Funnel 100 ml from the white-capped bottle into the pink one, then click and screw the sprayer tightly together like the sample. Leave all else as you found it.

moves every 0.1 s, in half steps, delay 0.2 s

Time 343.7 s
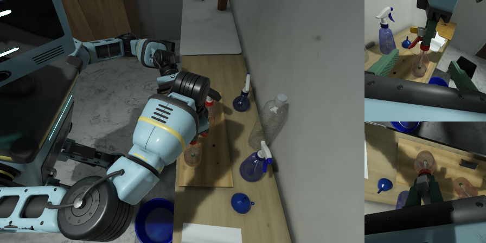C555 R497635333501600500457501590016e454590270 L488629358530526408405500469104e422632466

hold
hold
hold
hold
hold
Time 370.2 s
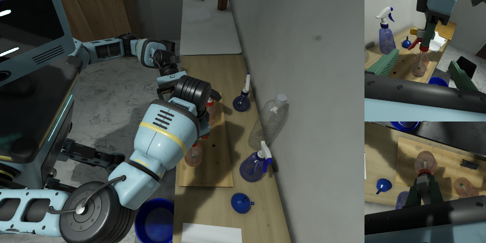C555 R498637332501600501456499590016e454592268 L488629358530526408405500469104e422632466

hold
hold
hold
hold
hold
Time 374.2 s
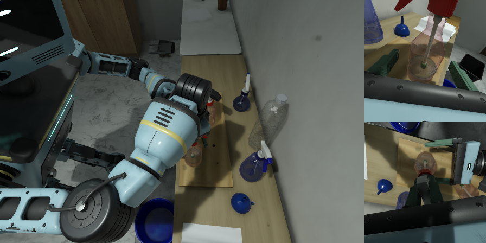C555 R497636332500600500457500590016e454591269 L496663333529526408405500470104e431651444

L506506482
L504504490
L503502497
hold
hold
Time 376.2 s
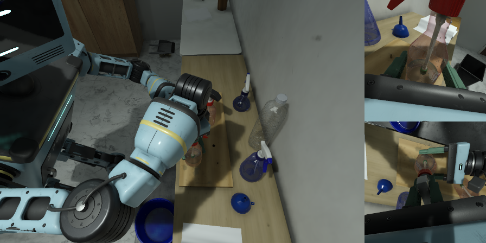C555 R497636332500600500457500590016e454591269 L497665329529526408404500470069e433652440

hold
hold
hold
L500500500500500500494
hold
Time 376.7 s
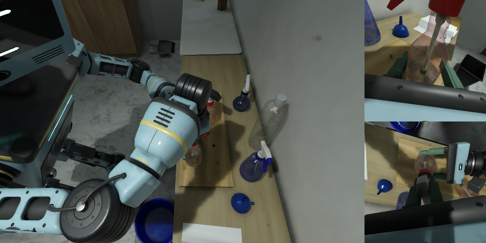C555 R497636332500600500457500590016e454591269 L497665329529526408404500470063e433652440

hold
hold
hold
hold
hold
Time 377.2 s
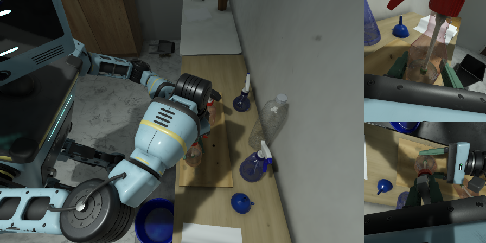C555 R497636332500600500457500590016e454591269 L497665329529526408404500470063e433652440

hold
hold
hold
hold
R500502500
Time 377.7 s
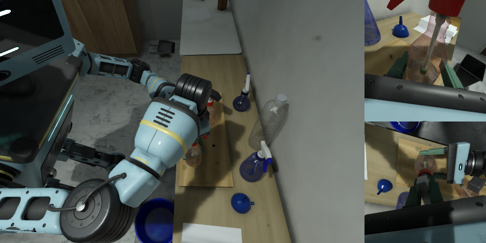C555 R497636332500600500457500590016e454591269 L497665329529526408404500470063e433652440

R500504500
R500508500
R500508500
R500500500
hold
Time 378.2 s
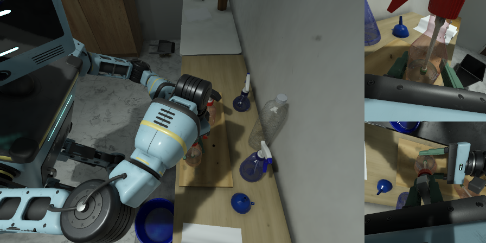C555 R497637332500600500457500590016e454592269 L497665329529526408404500470063e433652440

hold
hold
hold
hold
hold
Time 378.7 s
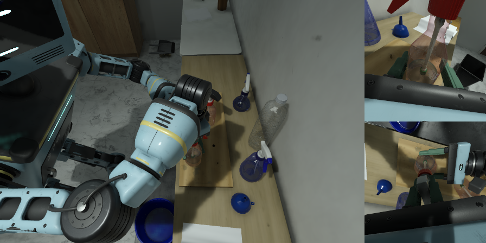C555 R497637332500600500457500590016e454592269 L497665329529526408404500470063e433652440

hold
hold
hold
hold
hold
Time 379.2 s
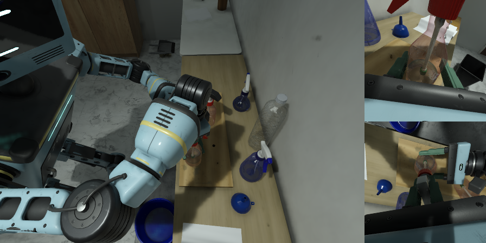C555 R497637332500600500457500590016e454592269 L497665329529526408404500470063e433652440

hold
hold
hold
hold
hold
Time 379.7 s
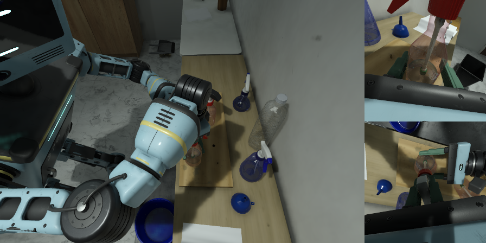C555 R497637332500600500457500590016e454592269 L497665329529526408404500470063e433652440

hold
hold
hold
hold
hold
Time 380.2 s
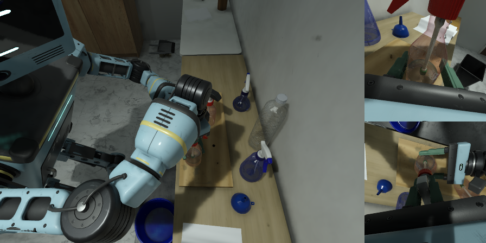C555 R497637332500600500457500590016e454592269 L497665329529526408404500470063e433652440

hold
hold
hold
hold
hold
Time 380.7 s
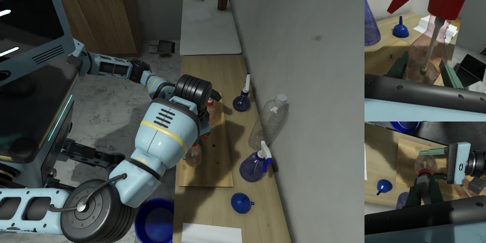C555 R497637332500600500457500590016e454592269 L497665329529526408404500470063e433652440

hold
hold
hold
hold
hold
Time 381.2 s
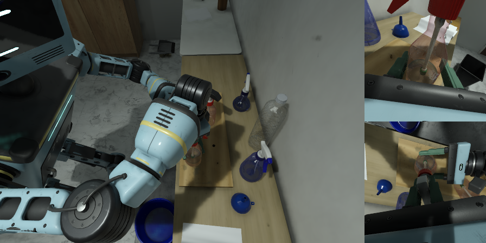C555 R497637332500600500457500590016e454592269 L497665329529526408404500470063e433652440

hold
hold
hold
hold
hold
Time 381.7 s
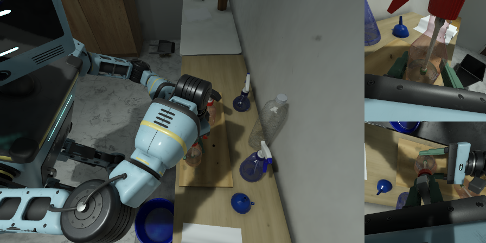C555 R497637332500600500457500590016e454592269 L497665329529526408404500470063e433652440

hold
hold
hold
hold
hold
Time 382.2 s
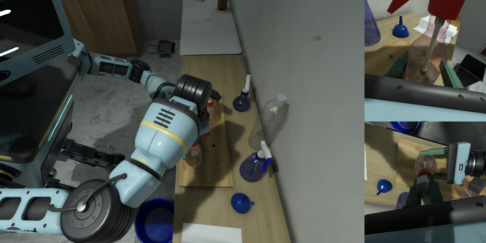C555 R497637332500600500457500590016e454592269 L497665329529526408404500470063e433652440

hold
hold
hold
hold
hold
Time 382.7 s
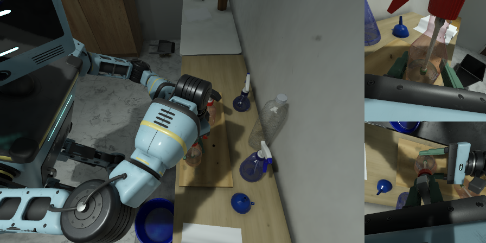C555 R497637332500600500457500590016e454592269 L497665329529526408404500470063e433652440

hold
hold
R500504500
R500506500
R500508500
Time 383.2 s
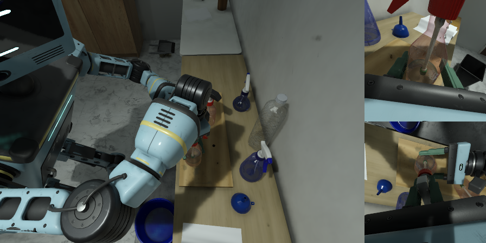C555 R497637332500600500457500590016e454592269 L497665329529526408404500470063e433652440

hold
hold
hold
hold
hold
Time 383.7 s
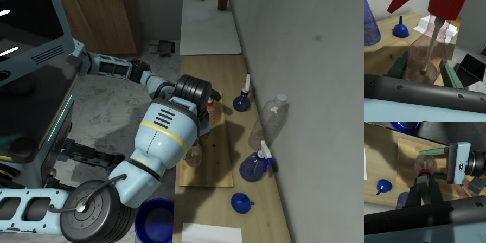C555 R497637332500600501457499590016e454592269 L497665329529526408404500470063e433652440

R501506502
hold
R502508499
R501508497
R500506496
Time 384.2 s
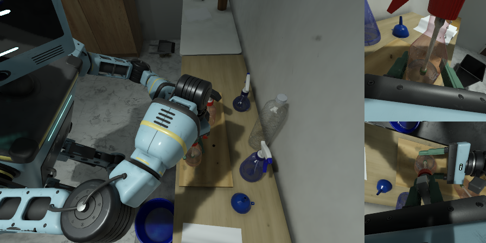C555 R497637332500600501457500590016e454592269 L497664329529526408404500470063e433652440

R498506496
hold
R497508499
hold
hold
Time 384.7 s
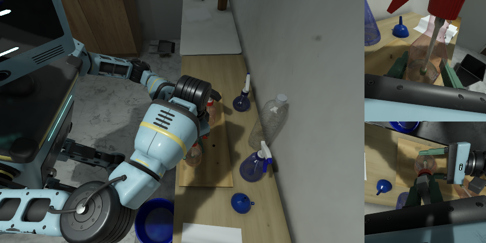C555 R497637332500600501457499590016e454592268 L497665329529526408404500470063e433652440

R496508502
R497506503
R500508504
R503506503498500501500
R499500498
